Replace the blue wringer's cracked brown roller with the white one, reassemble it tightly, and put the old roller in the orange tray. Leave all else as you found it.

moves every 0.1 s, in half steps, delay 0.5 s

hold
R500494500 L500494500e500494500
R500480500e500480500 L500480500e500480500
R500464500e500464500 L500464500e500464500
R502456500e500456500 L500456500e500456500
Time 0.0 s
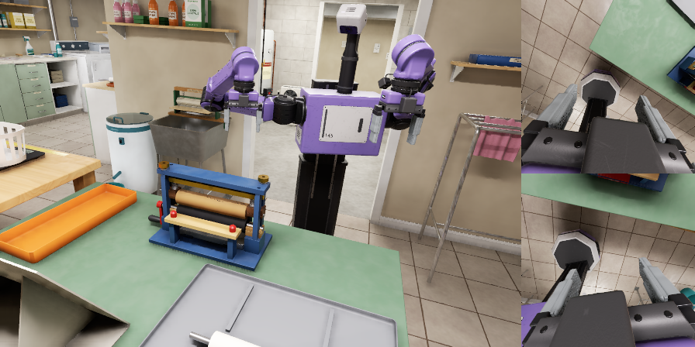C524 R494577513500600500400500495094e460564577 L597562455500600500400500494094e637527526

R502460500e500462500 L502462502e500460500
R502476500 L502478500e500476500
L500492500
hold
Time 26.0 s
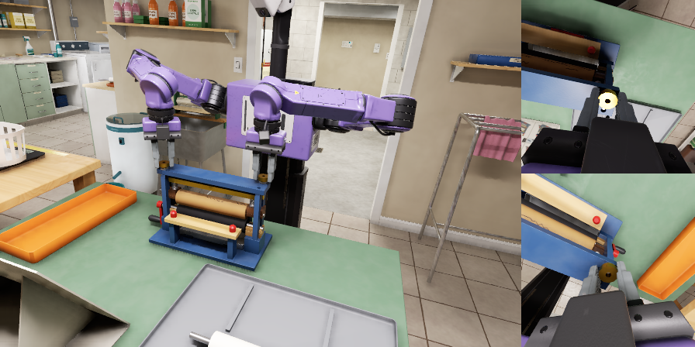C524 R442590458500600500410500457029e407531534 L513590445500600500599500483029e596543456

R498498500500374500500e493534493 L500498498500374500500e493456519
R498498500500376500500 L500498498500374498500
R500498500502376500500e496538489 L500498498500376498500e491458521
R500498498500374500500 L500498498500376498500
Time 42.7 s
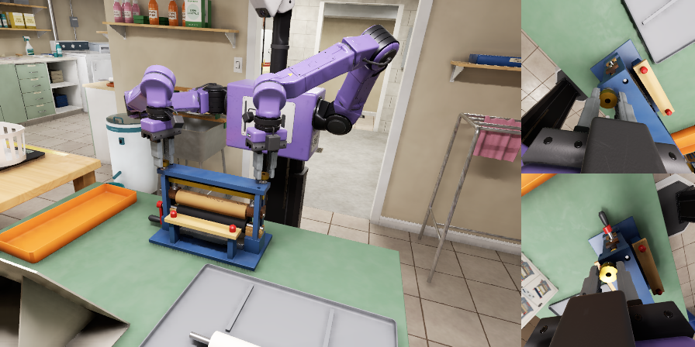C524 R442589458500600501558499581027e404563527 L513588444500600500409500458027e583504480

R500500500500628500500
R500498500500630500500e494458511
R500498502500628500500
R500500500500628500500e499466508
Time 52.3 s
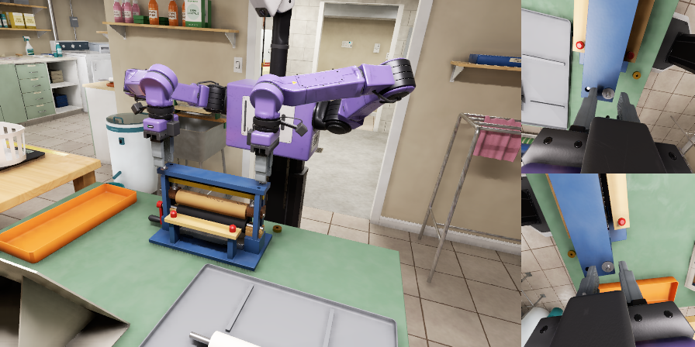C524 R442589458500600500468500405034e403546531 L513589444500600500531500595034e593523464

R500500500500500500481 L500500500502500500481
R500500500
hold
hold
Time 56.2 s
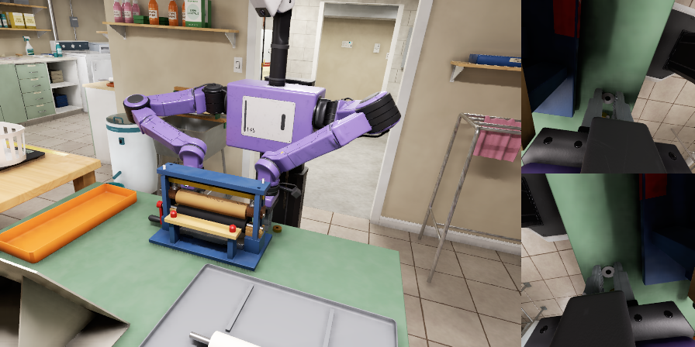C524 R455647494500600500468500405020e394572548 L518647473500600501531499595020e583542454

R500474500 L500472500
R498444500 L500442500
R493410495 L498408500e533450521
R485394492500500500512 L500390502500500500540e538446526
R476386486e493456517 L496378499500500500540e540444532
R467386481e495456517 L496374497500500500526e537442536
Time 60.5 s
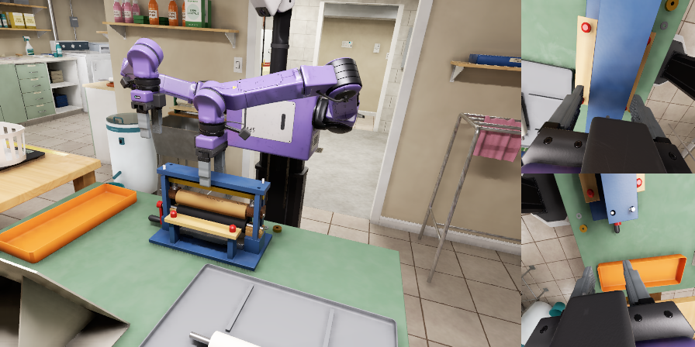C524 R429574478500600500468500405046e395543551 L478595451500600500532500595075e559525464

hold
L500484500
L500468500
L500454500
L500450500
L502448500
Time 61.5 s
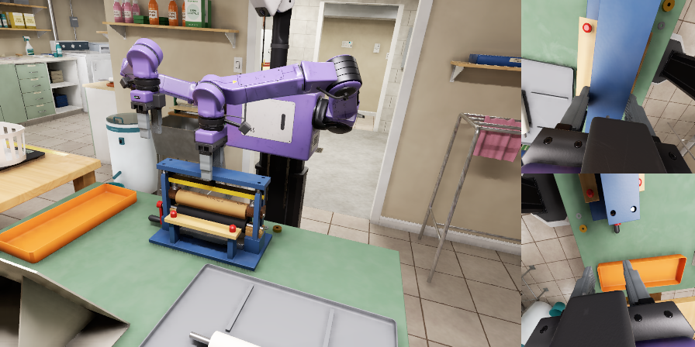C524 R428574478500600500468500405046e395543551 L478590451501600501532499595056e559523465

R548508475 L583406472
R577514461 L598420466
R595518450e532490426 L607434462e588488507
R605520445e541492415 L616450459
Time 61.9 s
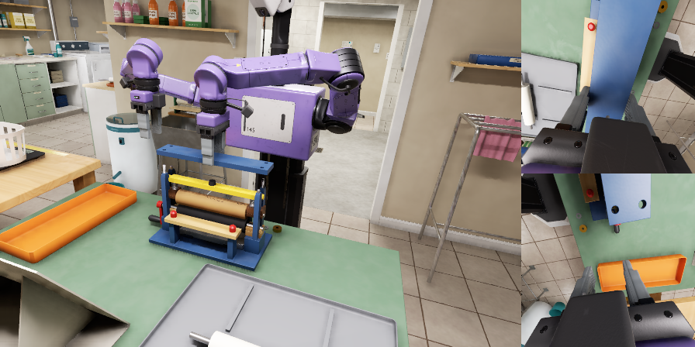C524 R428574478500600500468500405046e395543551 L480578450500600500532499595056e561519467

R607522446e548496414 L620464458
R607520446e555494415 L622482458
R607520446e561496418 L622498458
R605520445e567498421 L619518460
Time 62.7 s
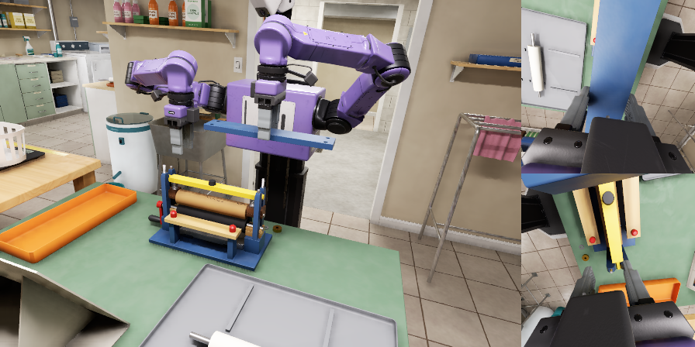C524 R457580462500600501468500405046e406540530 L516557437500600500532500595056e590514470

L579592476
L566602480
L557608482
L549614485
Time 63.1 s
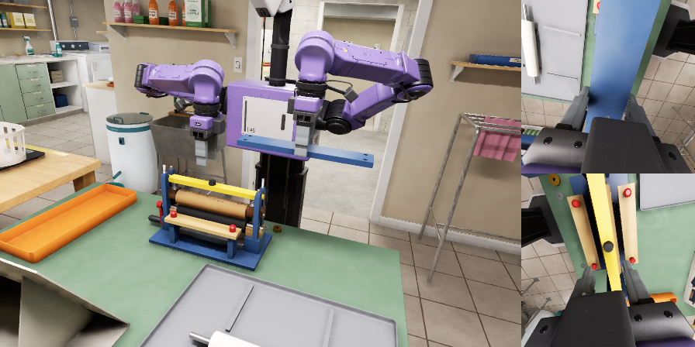C524 R475584453500600501468501405046e419540516 L537565429500600500532500595056e607522470

L543616486
L534620491
L527620494e516550498
L519622495e511548496
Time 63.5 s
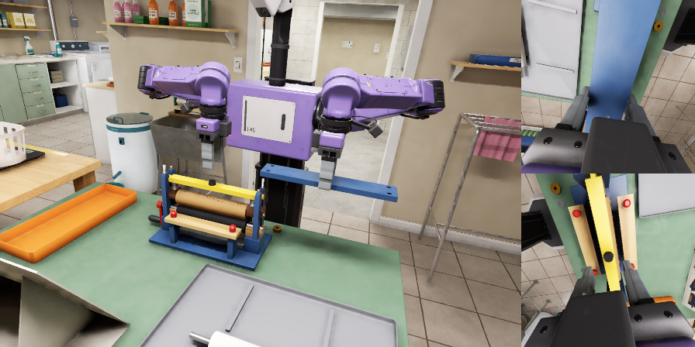C524 R478584451500600500468500405046e422540513 L551584424500600500532500595056e619534471

L517624496
L510622498
L508618499
L504600501
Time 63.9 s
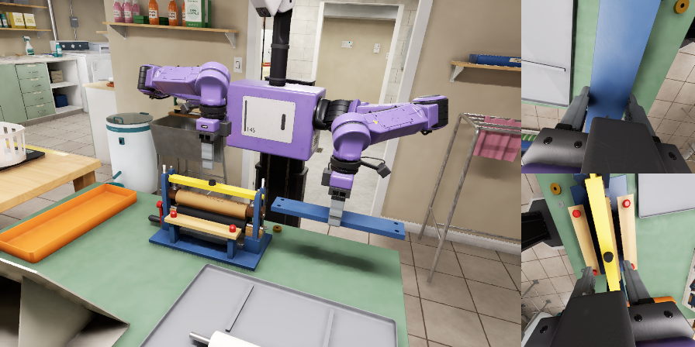C524 R478584451500600500468500405046e422540513 L558603421500600501532499595056e625544471

L502578502
L500550502
L498530502
L498514502
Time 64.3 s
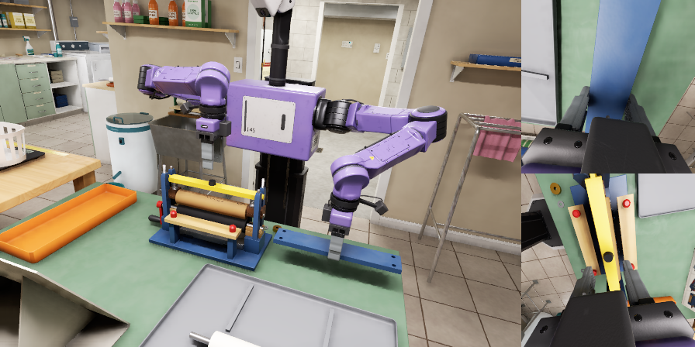C524 R478584451500600500468500405046e422540513 L562630420500600501532499595056e626552470

L498508502
hold
hold
hold
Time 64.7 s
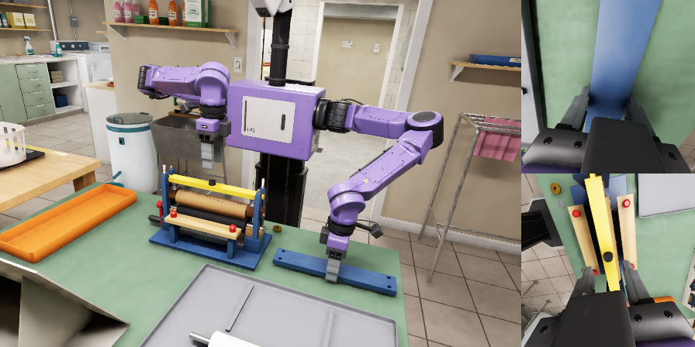C524 R478584451500600500468500405046e422540513 L562644420500600501531499595056e623555467

hold
L500500502500500500519
hold
hold
hold
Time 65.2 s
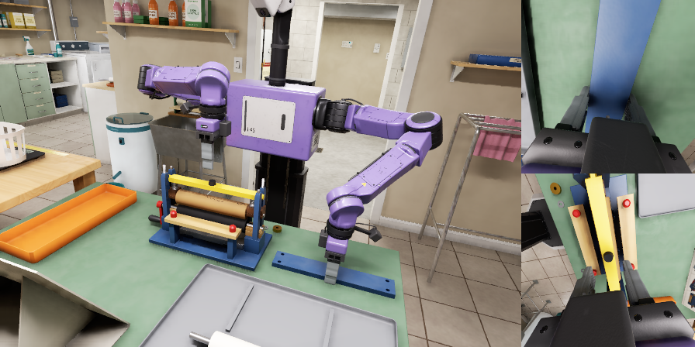C524 R478584451500600500468500405046e422540513 L562647420500600500532500595056e622556466

hold
hold
hold
R500516500
R498534500500502500500
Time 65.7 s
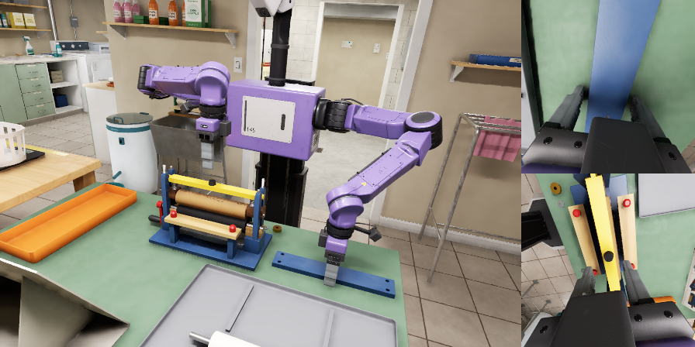C524 R478584451500600500468500405046e422540513 L562646420500600500532500595075e623556466

R498550500
R498554500
R500554500e493532495
R500550500e495532495 Le504506501
R500540500e497526495
R500530500e496516499
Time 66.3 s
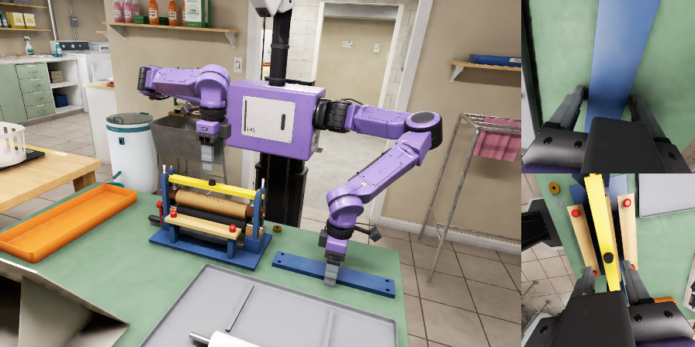C524 R478587451500600500468500405046e422541513 L562647420500600500532500595075e622556466

R500518500e498508500
R500510502e498506500
R500506502
hold
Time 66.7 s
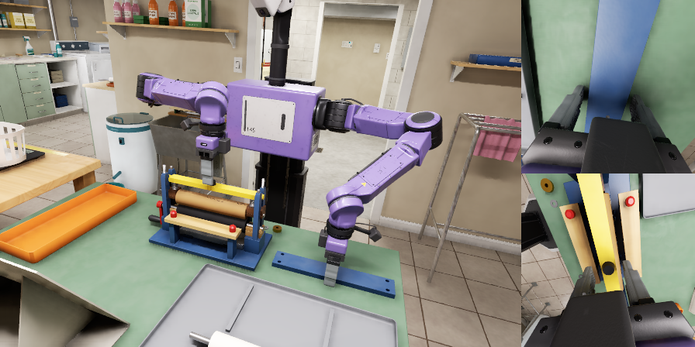C524 R477597451500600500468500405046e420547512 L562646420500600500532500595075e623556466

hold
R500498500500500500470
hold
hold
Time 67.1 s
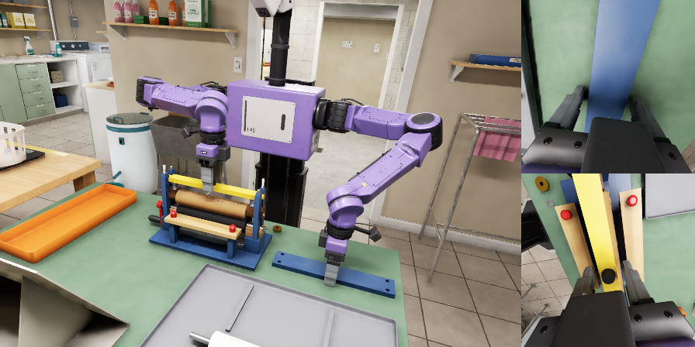C524 R477601451500600500468500405046e420549512 L562647420500600500532500595075e623557466

R500500500
hold
hold
R500478500 L500470500
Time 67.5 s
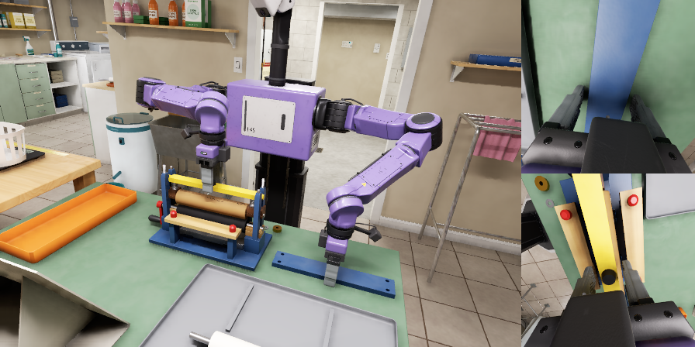C524 R477602451500600500468500405045e420549512 L562647420500600500532500595075e623557466

R500454500 L498440502
R500434500e508466503 L485406506
R500428502e510464503 L470390514500500500469
R498426502500502500500e509462505 L453382517
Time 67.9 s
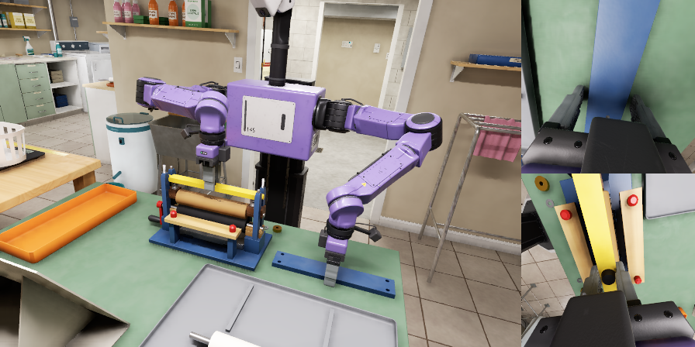C524 R477602451500600500468500405025e420549512 L562647420500600500532500595075e623557466

R490426502500506500500e506458511 L440384521
R463426506500516500500e490458525 L432388524
R433432516500524500500e472462540 L427392527
R404448522500534500500e456472552 L423396529
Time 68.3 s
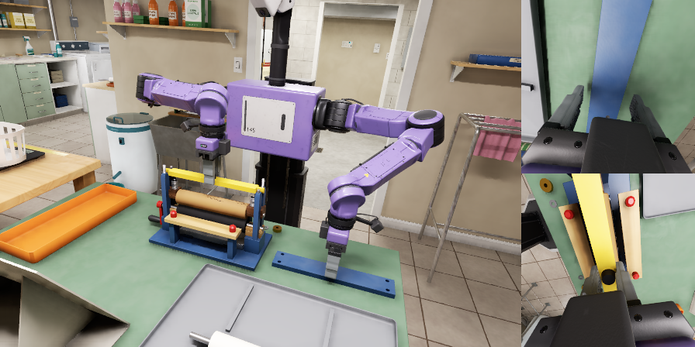C524 R478595451500600500468500405025e421546513 L561637421500600500531500595075e624554468

R387472525502538500500e446486561 L418398532
R381496526502544500500e444498562 L414402531
R381512526502546500500e444508564 L412408531
R383526527500550500500e446516565 L408414534
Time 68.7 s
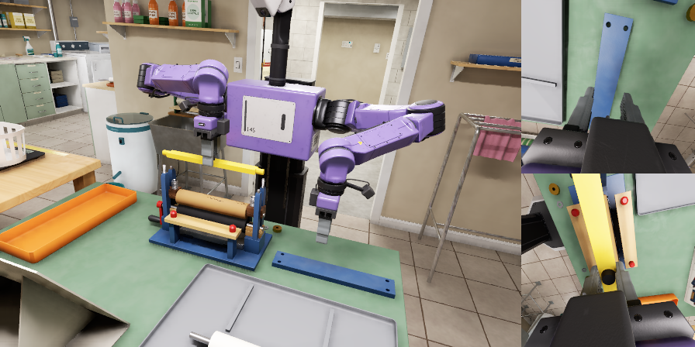C524 R475581451500600500464500407025e421538515 L552616424500600500532500595044e622546468

R387538525500552500500e453520558 L403422536
R393552524502556500500e457526556 L397436539
R399564523502556500500e462532551 L395460539
R406576520502556500500e466536547 L408504534
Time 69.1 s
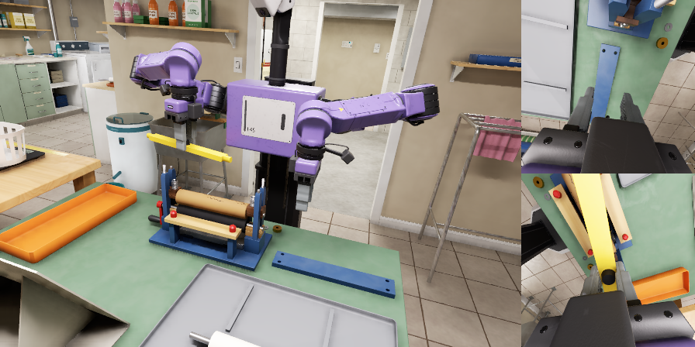C524 R456575456500600500443500418025e412535525 L537597430500600500531500595044e613535465

R412582519500556502500e471536542 L427546525
R425590517500556502500e474540538 L457568516
R435598514500554502500 L481566507
R446604512500552500500 L498544502
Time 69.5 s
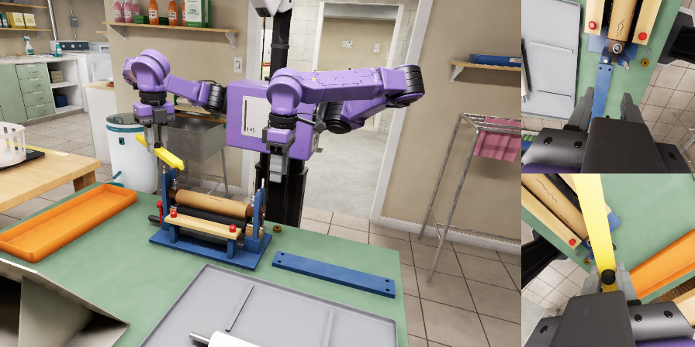C524 R435581461501600500419500441025e402539537 L519582436501600500531500595044e598525464

R452610511500550500500
R460612508498548500500e490542513
R469616507498544500500
R479618505498538500500
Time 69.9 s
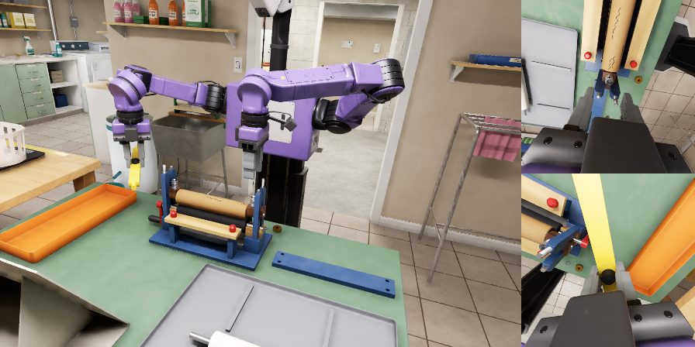C524 R418596464500600500403500474025e397546545 L505587442501600500532499595044e585524462

R487614504500532500500
R494596501500524502500
R498574500500516502500e502530490
R500550498e501524492
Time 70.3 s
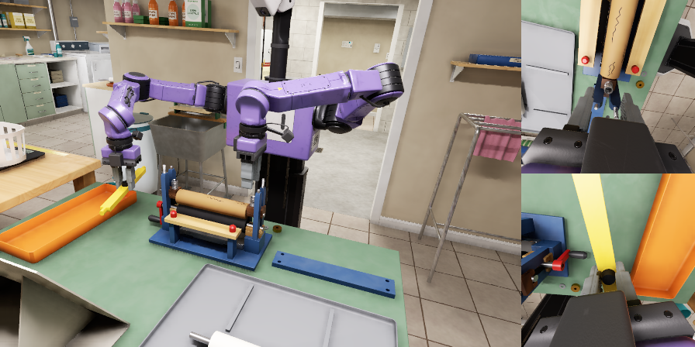C524 R409617466500600501400500507025e394552548 L504592442500600500532500595044e585525461

R502534500498502500500
R502520500
R500510500
R500504500
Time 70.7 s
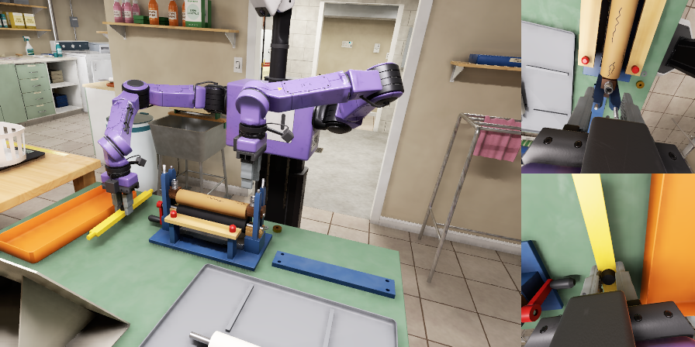C524 R406636467501600501404500527025e394559547 L504592442500600500532500595044e585525461

hold
hold
hold
R500500500500500500521
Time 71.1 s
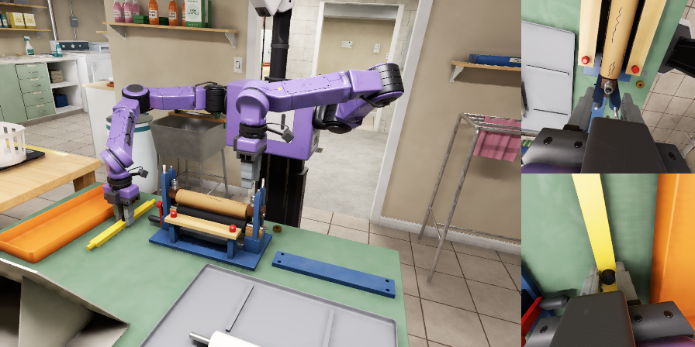C524 R406646467500600500405500532025e394562546 L504592442500600500532500595044e585525461

hold
hold
hold
hold
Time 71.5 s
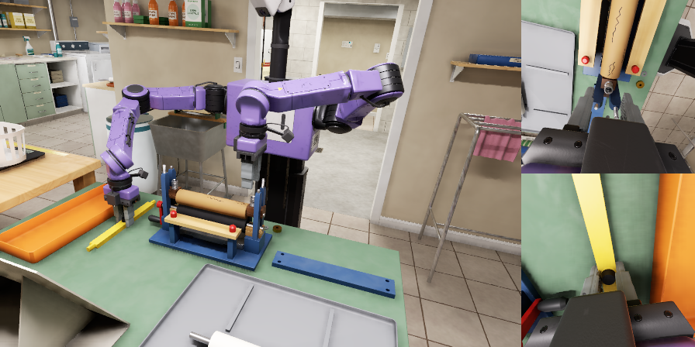C524 R406646467500600500405500532025e395563546 L504592442500600500532500595044e585525461

hold
R502474500500498500500
R504444499500494500500
R512412498500482500500
R523396497500468500497
R535388495500456500500e501466504
R544388493502446500500e505468497
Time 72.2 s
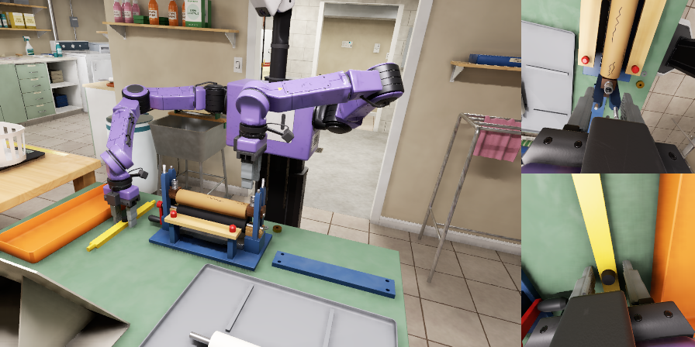C524 R406646467500600500405500532046e395563545 L504592442500600500532500595044e585525461

R552390492502438500500e508468489 L500500500
R554392492502434500500e511464483
R560394491502430500500e514464478
R564394492502428500500e516466474
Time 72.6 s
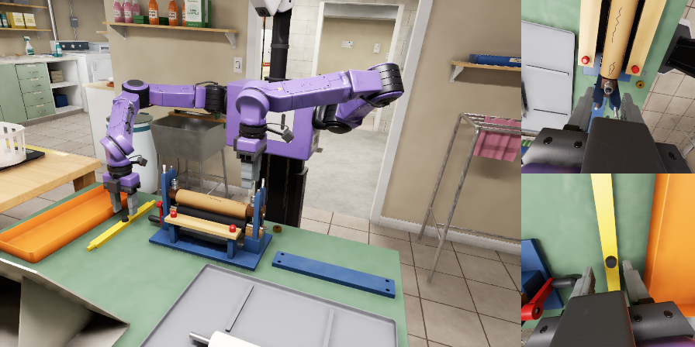C524 R408633467500600499403500522043e394557548 L504592442500600500532500595044e585525461

R568398490500426500500
R571402489500426500500
R577408487500428500500
R581414488502432500500e531466456
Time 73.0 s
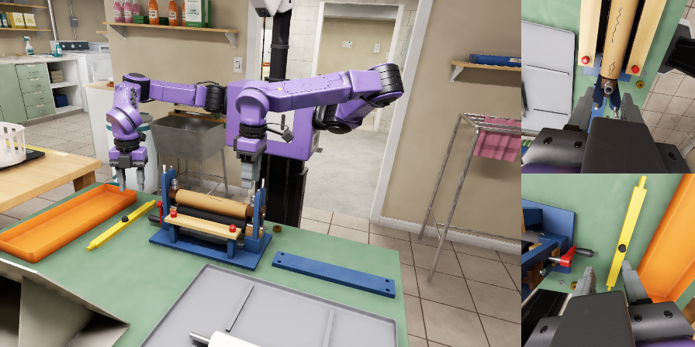C524 R415615466500600500400500491043e395551547 L504592442500600500532500595044e585526461

R585436489502440500500
R583464488502448500500
R571512489500456500500
R552548492500462498500
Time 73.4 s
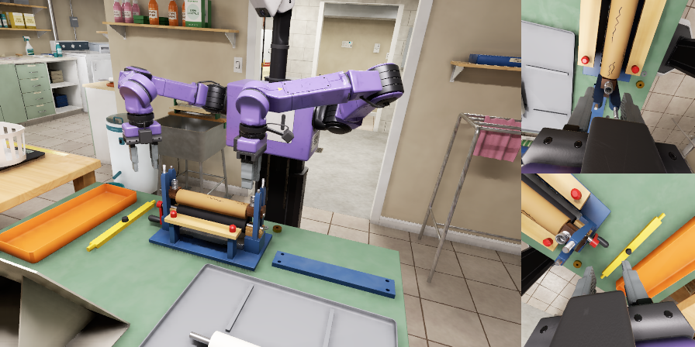C524 R428593464500600500418500442043e398545542 L504593442500600500532500595044e585526461

R529568496500472498500e497544481
R512560500500480498500
R502538500498490500500
hold
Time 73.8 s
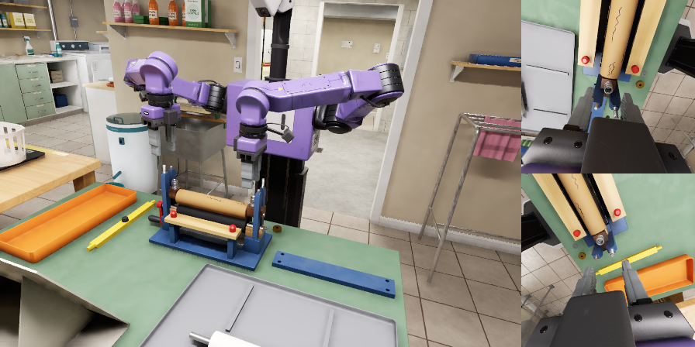C524 R442581462499600500444500417043e404539534 L504592442500600500532500595044e585525461

hold
R500500500500500500500
R500500500
R500502500 L500504500
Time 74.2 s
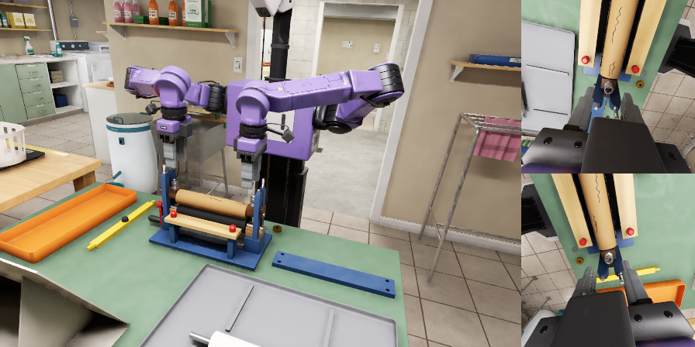C524 R451590460500600501466501406043e405545529 L504592442500600500532500595044e585525461

R500516500 L500518502
R500534500 L500534502e500518490
R500550500 L500550502e500526486
R500556498 L500556502
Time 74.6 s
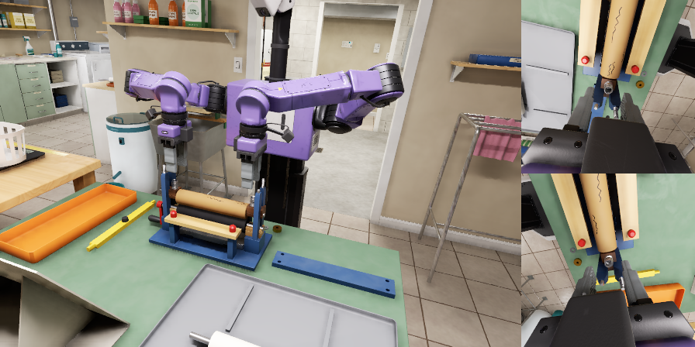C524 R451592460500600500468500405043e404546530 L504592442500600500532500595044e585525461

R500556498 L500556502
R500552500 L502550502
R500540502e496528499 L500538500
R500530502e496522501 L500530500
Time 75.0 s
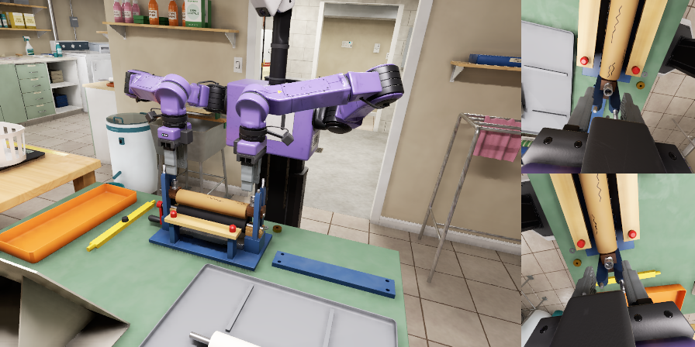C524 R451595460500600500468500405043e404547529 L504595442500600500532500595044e585527460

R500518500 L500520500
R500512500 L500512500
hold
hold
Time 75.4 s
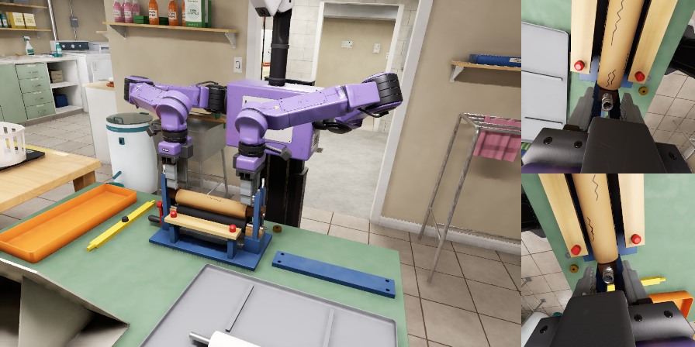C524 R451605460500600500468500405043e403552529 L504606443500600500532500595044e584531458

hold
R500500500500500500483 L500500500500500500482
hold
hold
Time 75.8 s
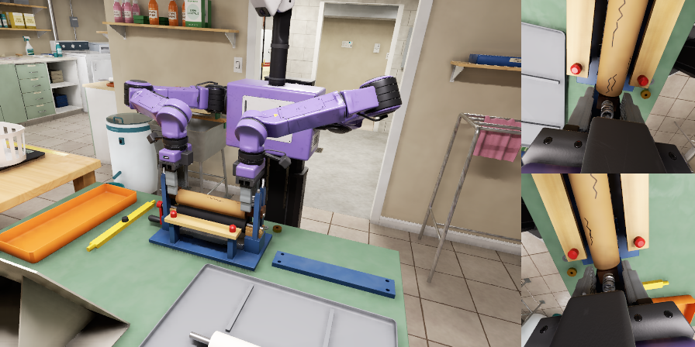C524 R451610460500600500468500405043e403555529 L504610443500600500532500595044e584533457

hold
hold
hold
R500478500 L502478500
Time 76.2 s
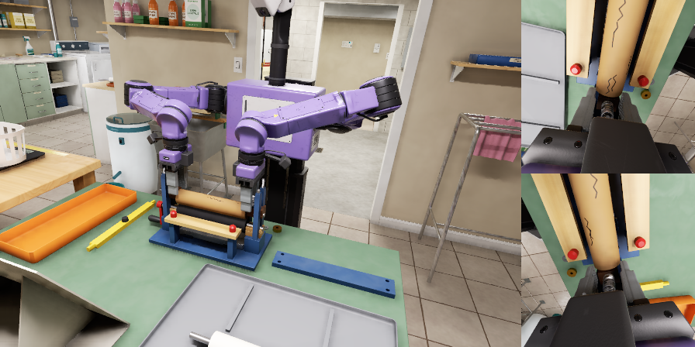C524 R451610460500600500468500405031e403555529 L504610442500600500532500595031e584533457

R500456500 L502456500
R500436500 L500436500e508478511
R500430500 L500432502
R500428500e506466503 L500430500
R500430500e508468499 L500430500
R502430500e510468498 L500430500
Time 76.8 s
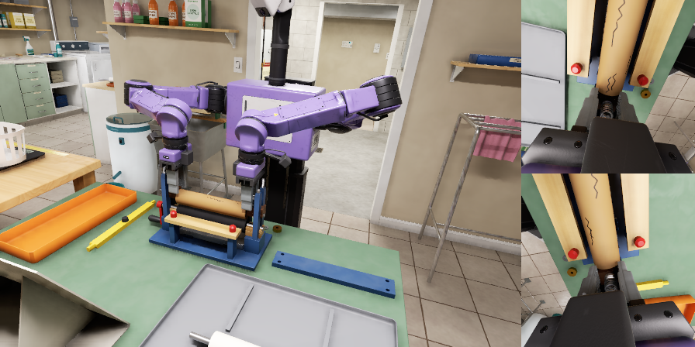C524 R451608460500600500468500405031e403554529 L504608442500600500532500595031e584532457

R502430500e512464498 L500430500
R502428502e512462502 L500430502
R503430507e512464502 L499430506
R517444523 L499444530
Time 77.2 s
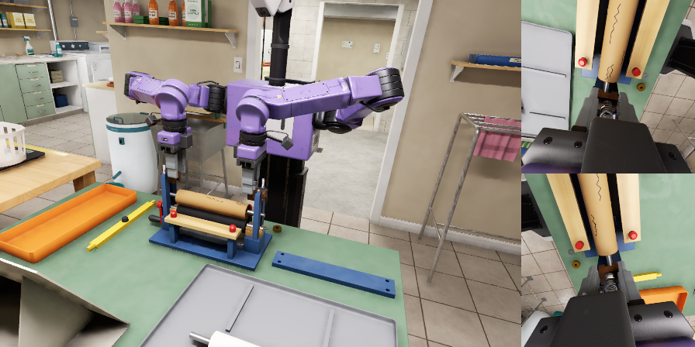C524 R451595460500600500468500405031e404548529 L504596442500600500532500595031e585528460

R534466544 L497464556
R549502566 L497500583
R557534579 L497532597e507492507
R557564578 L498564595
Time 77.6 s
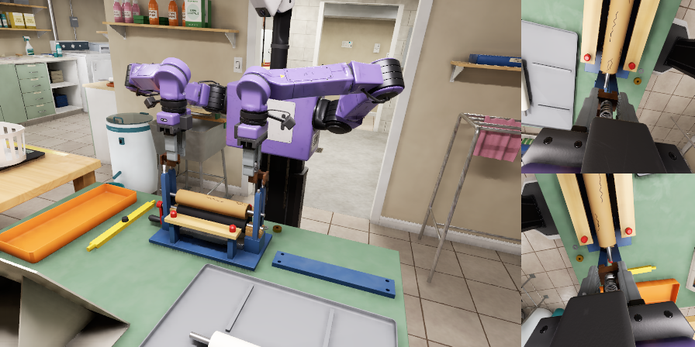C524 R451582460500600500468500405031e406542530 L504583443500600500532500595031e586523463

R552584569e485530506 L497582587
R546598558e484546498 L497598572
R537604550 L497604562
R530608543 L498610552e471528477
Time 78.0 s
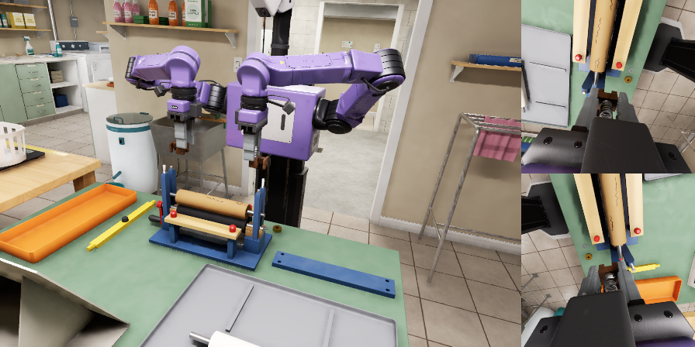C524 R457578469500600499468499405031e406537533 L504578453500600500532500595031e586518466

R527612536 L499612544e467534475
R522616528500498498500 L501616535e464540472
R517618521 L500616526e460544474
R512616516 L500618516e457548475
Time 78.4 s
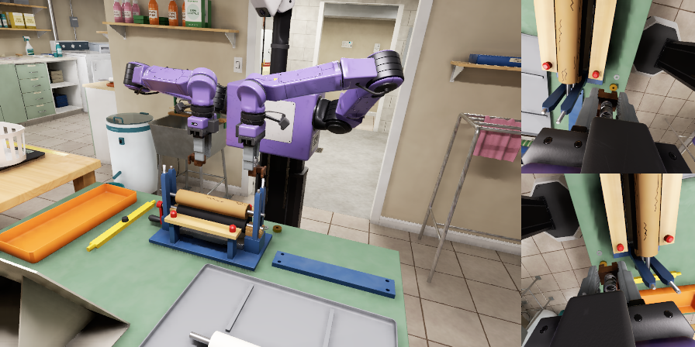C524 R467593481500600500468500405031e403541534 L504594469501600500531500595031e586519465

R508612511 L500614512e457552477
R503596507 L499598506e465548480
R502576502 L500576502e472540486
R500552500 L500552500e481528491
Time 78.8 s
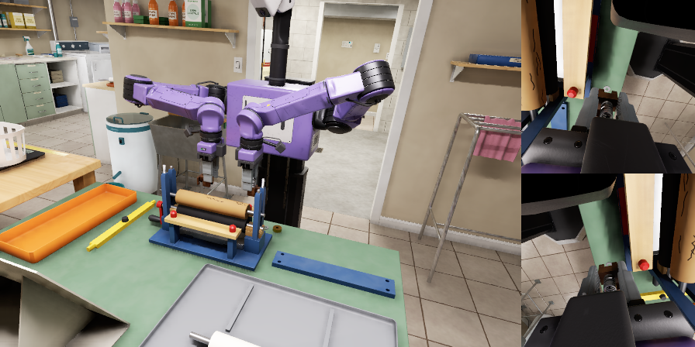C524 R472615487500600500468500405031e401551532 L503615477501600500532500595031e579524461

R500534500 L500534498
R500520500 L500518500
R500510500 L500510500
R500504500 L500504500
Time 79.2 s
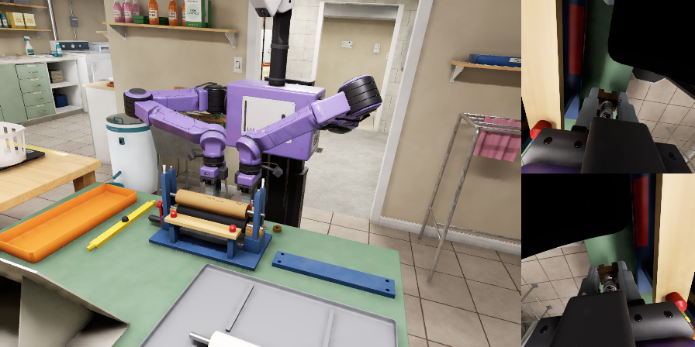C524 R473634489500600501468501405031e402563530 L503635479501600501532499595031e571534457

hold
hold
R500500500500500500513 L500500500500500500513
hold
